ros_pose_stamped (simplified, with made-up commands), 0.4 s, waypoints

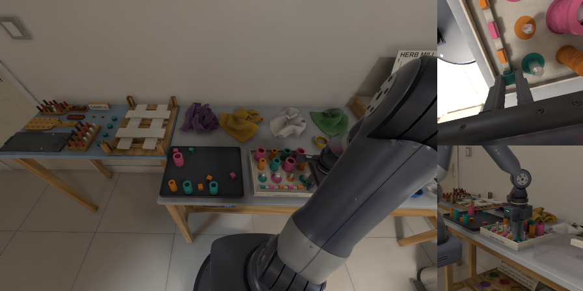R 340 -199 850, 0 0 -100, 100 -2 0, 18. Base. Head 0 50. Camera 17 153 1472, 64 0 -77, 0 -100 0
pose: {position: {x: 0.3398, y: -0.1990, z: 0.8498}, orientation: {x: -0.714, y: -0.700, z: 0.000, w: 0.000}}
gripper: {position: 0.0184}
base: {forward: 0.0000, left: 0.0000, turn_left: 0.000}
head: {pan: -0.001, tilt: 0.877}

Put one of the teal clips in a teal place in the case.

pose: {position: {x: 0.3400, y: -0.1990, z: 0.8495}, orientation: {x: -0.714, y: -0.700, z: 0.000, w: 0.000}}
gripper: {position: 0.0334}
base: {forward: 0.0000, left: -0.0002, turn_left: 0.000}
